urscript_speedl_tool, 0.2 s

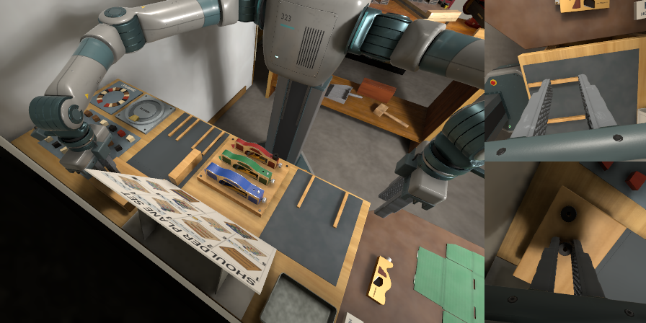R -378 585 349, 0 100 0, 16 0 99, 19. L 363 480 223, 0 100 0, -53 0 -85, 40. Base. Camera 649, 3 81 58, 100 -3 0

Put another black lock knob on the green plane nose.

speedl(in_tool([-0.043, 0.042, -0.056, 0.00, 0.00, 0.00]), a=5) # right
rq_move(255) # right
speedl(in_tool([0.000, 0.000, 0.000, 0.00, 0.00, 0.00]), a=5) # left
rq_move(176) # left
set_base([0.000, 0.000, 0.00])
